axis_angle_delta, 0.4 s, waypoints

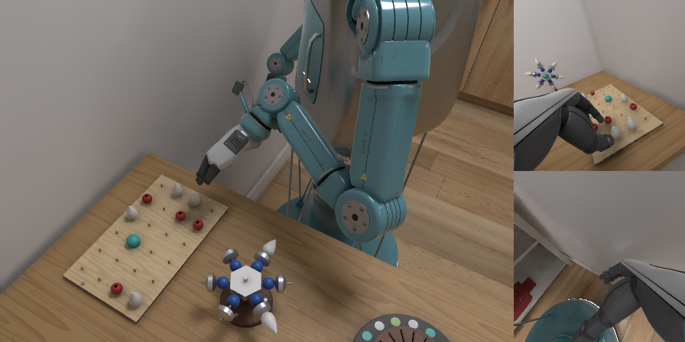R 195 -227 562, -16 77 -61, 78 -28 -56, 96, tips 15 -12 123, 21 106 124, 4 106 125. L 368 186 852, 40 -15 -90, -61 -78 -14, 16, tips 15 -25 125, 16 -69 126, 6 -44 74. Base. Camera 333 858 1598, -7 -67 -74, -99 10 0

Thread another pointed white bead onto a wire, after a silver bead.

right position: 0.0 0.0 0.0
left position: 1.2 -1.5 -1.1; rotation: -0.85 -0.03 0.52 11.6; gripper: 1.5; thumb: 0.0 0.0 0.0; index: 0.0 0.1 0.0; middle: 0.0 0.0 0.0
base: 0.0 0.0 0.0
